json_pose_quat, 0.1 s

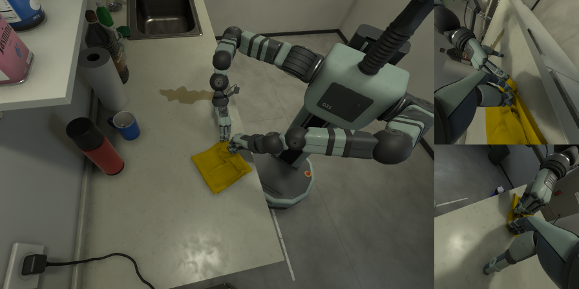R 369 -345 12, 6 -4 -100, 63 78 1, 81, tips 12 -10 103, 18 89 104, 3 89 106, -11 91 103. L 426 -243 25, 21 -10 -97, 31 95 -3, 0, tips 14 -45 102, 18 -57 105, 4 -35 104, -11 -42 102. Camera 823 -136 755, -44 -22 -87, -55 83 7
{"right": {"position": [0.369, -0.345, 0.012], "rotation": [0.038, 0.335, 0.941, -0.010], "gripper": 0.081, "thumb": [0.012, -0.010, 0.103], "index": [0.018, 0.089, 0.104], "middle": [0.003, 0.089, 0.106], "ring": [-0.011, 0.091, 0.103]}, "left": {"position": [0.426, -0.243, 0.025], "rotation": [0.114, 0.155, 0.981, -0.034], "gripper": 0.000, "thumb": [0.014, -0.045, 0.102], "index": [0.018, -0.057, 0.105], "middle": [0.004, -0.035, 0.104], "ring": [-0.011, -0.042, 0.102]}}

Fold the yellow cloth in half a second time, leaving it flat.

{"right": {"position": [0.368, -0.345, 0.008], "rotation": [0.034, 0.336, 0.941, -0.015], "thumb": [0.012, -0.010, 0.104], "index": [0.018, 0.090, 0.103], "middle": [0.003, 0.087, 0.106], "ring": [-0.011, 0.090, 0.103]}, "left": {"position": [0.425, -0.248, 0.024], "thumb": [0.014, -0.052, 0.099], "index": [0.018, -0.051, 0.104], "middle": [0.004, -0.033, 0.103]}}
